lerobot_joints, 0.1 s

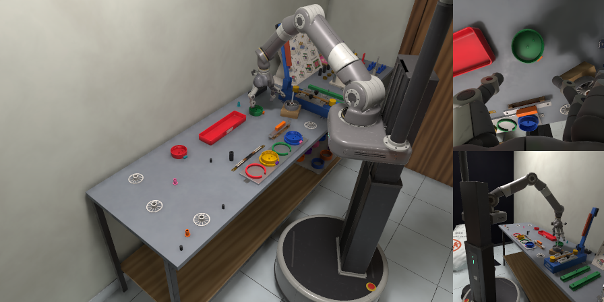R joints 47 56 -2 82 -13 50 78, 474 -477 906, -2 0 -100, -77 -64 2, 101, tips 0 -63 176, 30 125 157, 0 60 179, -30 125 157. Torso joints 876. Base. Camera 355 1282 1949, 14 -77 -62, -98 -18 0
{"j1.pos": 47.5, "j2.pos": 55.9, "j3.pos": -1.7, "j4.pos": 81.9, "j5.pos": -12.5, "j6.pos": 50.1, "j7.pos": 78.1, "grip.pos": 66, "thumb_x.pos": 0.0, "thumb_y.pos": -63.4, "thumb_z.pos": 176.0, "index_x.pos": 30.3, "index_y.pos": 124.6, "index_z.pos": 156.9, "middle_x.pos": 0.0, "middle_y.pos": 60.4, "middle_z.pos": 178.6, "ring_x.pos": -30.3, "ring_y.pos": 124.6, "ring_z.pos": 156.9, "t1.pos": 876.5, "forward.pos": 0.0, "left.pos": 0.0, "turn_left.pos": 0.0}

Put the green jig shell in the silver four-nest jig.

{"j1.pos": 46.8, "j2.pos": 62.7, "j3.pos": -3.0, "j4.pos": 70.7, "j5.pos": -11.9, "j6.pos": 54.7, "j7.pos": 82.2, "grip.pos": 66, "thumb_x.pos": 0.0, "thumb_y.pos": -63.8, "thumb_z.pos": 176.0, "index_x.pos": 30.3, "index_y.pos": 124.2, "index_z.pos": 157.4, "middle_x.pos": 0.0, "middle_y.pos": 60.6, "middle_z.pos": 178.6, "ring_x.pos": -30.3, "ring_y.pos": 124.3, "ring_z.pos": 157.3, "t1.pos": 876.9, "forward.pos": 0.0, "left.pos": 0.0, "turn_left.pos": 0.0}
